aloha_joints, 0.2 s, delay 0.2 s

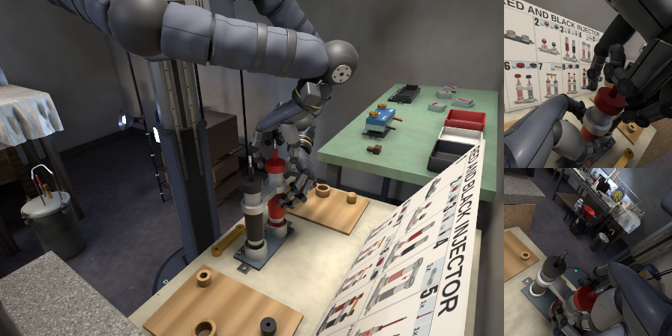R joints 74 -9 -100 58 100 -107 -147, 428 45 193, 0 0 -100, -79 -61 0, 48, tips 15 15 125, 23 78 126, 6 78 126, -10 40 66, -22 39 60. L joints 9 42 -56 104 -6 -15 107, 427 47 105, 7 -82 -57, -100 -9 0, 30, tips 16 -23 125, 24 -68 126, 7 -69 125, -10 -43 56, -22 -41 51. Torso joints 838. Base. Camera 883 -253 475, -78 41 -47, 49 87 -6
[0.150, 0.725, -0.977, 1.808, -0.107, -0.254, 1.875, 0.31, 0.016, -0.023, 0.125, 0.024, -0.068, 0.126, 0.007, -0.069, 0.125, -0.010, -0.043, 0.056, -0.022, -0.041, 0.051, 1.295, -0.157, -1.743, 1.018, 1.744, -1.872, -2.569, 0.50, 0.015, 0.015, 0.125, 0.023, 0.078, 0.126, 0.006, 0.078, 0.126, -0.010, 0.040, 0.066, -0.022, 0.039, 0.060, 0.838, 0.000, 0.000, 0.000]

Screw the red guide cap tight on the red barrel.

[0.149, 0.723, -0.978, 1.803, -0.107, -0.254, 1.875, 0.16, 0.017, -0.049, 0.117, 0.021, -0.053, 0.122, 0.005, -0.056, 0.121, -0.010, -0.043, 0.056, -0.021, -0.041, 0.051, 1.295, -0.161, -1.743, 1.012, 1.743, -1.873, -2.568, 0.37, 0.015, 0.021, 0.125, 0.023, 0.071, 0.126, 0.006, 0.072, 0.126, -0.010, 0.040, 0.065, -0.021, 0.040, 0.059, 0.838, 0.000, 0.000, 0.000]
